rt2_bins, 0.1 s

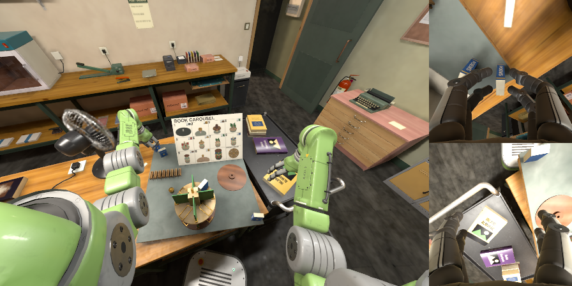R 469 -246 215, 0 0 -100, 0 100 0, 126, tips 18 -74 147, 18 74 147, -18 74 147, -18 -74 147. L 624 502 111, 17 -7 -98, 34 94 0, 28, tips 19 22 147, 18 -22 147, -18 -22 146, -18 22 147. Base. Head 10 48. Camera 112 15 789, 66 12 -75, 17 -98 0

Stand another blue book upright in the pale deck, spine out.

0 128 128 128 128 128 128 0 128 128 128 128 128 128 128 128 128 128 128 128 128 128 125 128 128 128 199 128 128 128 128 128 128 128 128 128 128 128 128 128 128 128 128 128
